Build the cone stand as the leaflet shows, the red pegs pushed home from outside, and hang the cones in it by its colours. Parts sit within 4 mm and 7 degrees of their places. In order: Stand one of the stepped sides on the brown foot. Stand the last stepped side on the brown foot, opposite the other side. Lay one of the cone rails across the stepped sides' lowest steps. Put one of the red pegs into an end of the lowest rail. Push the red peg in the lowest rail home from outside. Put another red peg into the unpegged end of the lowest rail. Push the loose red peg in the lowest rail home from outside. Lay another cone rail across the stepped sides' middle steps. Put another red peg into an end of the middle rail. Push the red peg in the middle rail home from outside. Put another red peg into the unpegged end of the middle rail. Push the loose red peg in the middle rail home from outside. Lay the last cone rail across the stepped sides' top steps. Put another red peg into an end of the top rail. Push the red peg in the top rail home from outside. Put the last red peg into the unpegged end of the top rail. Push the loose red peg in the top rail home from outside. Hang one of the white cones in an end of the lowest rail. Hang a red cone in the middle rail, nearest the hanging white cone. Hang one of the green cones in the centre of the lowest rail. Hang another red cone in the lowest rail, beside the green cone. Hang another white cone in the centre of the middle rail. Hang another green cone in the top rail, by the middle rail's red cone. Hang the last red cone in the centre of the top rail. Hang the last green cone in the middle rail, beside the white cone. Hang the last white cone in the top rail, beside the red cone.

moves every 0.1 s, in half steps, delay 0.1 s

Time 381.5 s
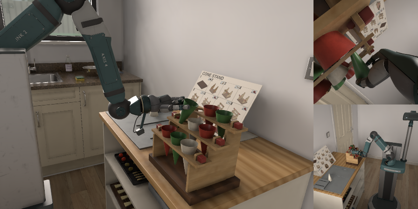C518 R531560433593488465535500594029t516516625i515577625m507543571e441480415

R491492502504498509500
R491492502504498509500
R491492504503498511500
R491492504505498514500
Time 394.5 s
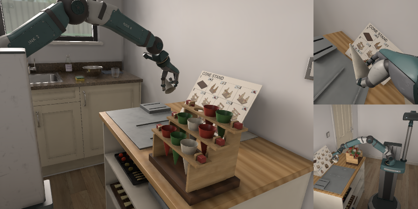C518 R519565515497600505582499557028t515517625i515577626m507543572e434485440

R530468427465448465500
R531468425468452461500
R529468423473458458500
R528470420476464455500
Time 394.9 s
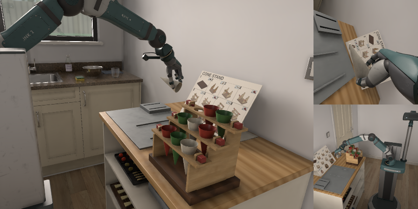C518 R527558499525595484555500584028t515517625i515577626m507543572e432479433

R528470420478470456500
R530472421480476454500
R532472419482482455500
R532474419483486453500
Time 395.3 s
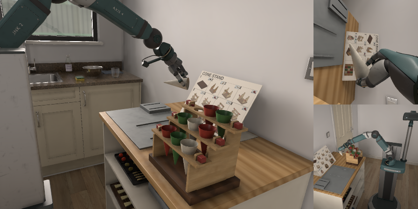C518 R534551483559578479534499594028t515517625i515577626m507543572e427471424

R532474419485492453500
R534474420485496453500
R534474420485500453500
R536474420485502451500
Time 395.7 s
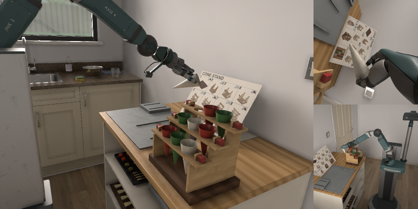C518 R541544466583551477527500596028t515517625i515577626m507543572e424468418

R536474420485504451500
R535476422485508453500
R537476425486510455500
R534482428486510457500
